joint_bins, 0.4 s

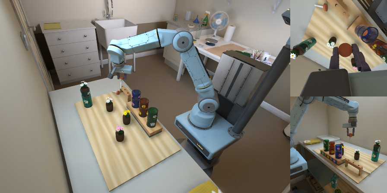R joints 44 29 12 81 -42 84 76, 476 -358 254, -10 -17 -98, -78 62 -2, 31. Torso joints 442. Base. Camera 790 405 762, -44 -65 -62, -85 52 6

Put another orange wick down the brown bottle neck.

89 97 123 168 71 153 165 104 128 128 128 128
